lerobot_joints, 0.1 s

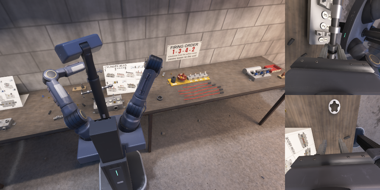R joints 30 12 9 106 -24 58 -99, 382 -387 174, 0 0 -100, -100 -1 0, 40. L joints 13 50 51 83 -27 99 -32, 401 81 216, -53 -9 -84, -83 -15 54, 30. Torso joints 575. Base. Camera -635 -103 1037, 72 -16 -68, -23 -97 -2
{"right_j1.pos": 29.5, "right_j2.pos": 11.6, "right_j3.pos": 8.7, "right_j4.pos": 105.8, "right_j5.pos": -24.3, "right_j6.pos": 57.6, "right_j7.pos": -99.4, "right_grip.pos": 36, "left_j1.pos": 13.1, "left_j2.pos": 49.5, "left_j3.pos": 51.1, "left_j4.pos": 82.9, "left_j5.pos": -27.1, "left_j6.pos": 99.0, "left_j7.pos": -31.6, "left_grip.pos": 27, "t1.pos": 574.7, "forward.pos": 0.0, "left.pos": 0.0, "turn_left.pos": 0.0}

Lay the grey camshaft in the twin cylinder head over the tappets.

{"right_j1.pos": 29.6, "right_j2.pos": 11.6, "right_j3.pos": 8.7, "right_j4.pos": 105.8, "right_j5.pos": -24.3, "right_j6.pos": 57.6, "right_j7.pos": -99.5, "right_grip.pos": 36, "left_j1.pos": 8.0, "left_j2.pos": 52.4, "left_j3.pos": 51.5, "left_j4.pos": 82.8, "left_j5.pos": -27.9, "left_j6.pos": 99.5, "left_j7.pos": -32.5, "left_grip.pos": 0, "t1.pos": 575.0, "forward.pos": -0.2, "left.pos": -0.1, "turn_left.pos": 0.0}
